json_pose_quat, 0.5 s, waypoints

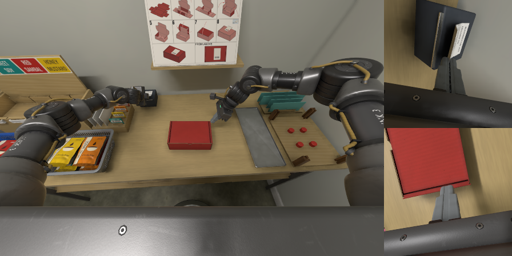R 571 -116 987, 1 41 -91, 100 -1 0, 0. L 797 306 966, 77 0 -64, 64 3 77, 0. Base. Head 0 54. Camera 124 0 1532, 59 0 -81, 0 -100 0
{"right": {"position": [0.571, -0.116, 0.987], "rotation": [0.147, -0.696, -0.687, -0.149], "gripper": 0.000}, "left": {"position": [0.797, 0.306, 0.966], "rotation": [0.302, 0.630, 0.651, 0.296], "gripper": 0.000}, "base": [0.000, 0.000, 0.000], "head": [-0.001, 0.943]}

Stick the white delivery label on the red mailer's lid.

{"right": {"position": [0.570, -0.116, 0.987]}, "left": {"position": [0.743, 0.265, 1.031], "rotation": [0.312, 0.627, 0.646, 0.304]}}
